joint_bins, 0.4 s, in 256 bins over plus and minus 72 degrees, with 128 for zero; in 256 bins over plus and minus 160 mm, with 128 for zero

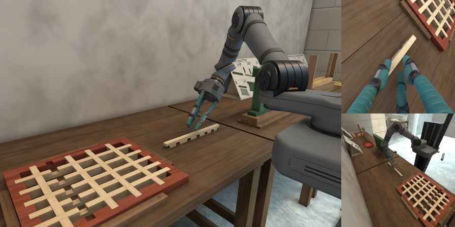R joints -8 39 47 101 -119 -75 142, 544 20 66, 0 68 -74, 1 74 68, 31. Torso joints 715. Base. Camera -51 684 397, 70 -64 -31, -67 -74 1

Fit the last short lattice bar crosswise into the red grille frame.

128 128 129 128 128 129 127 62 128 128 128 128
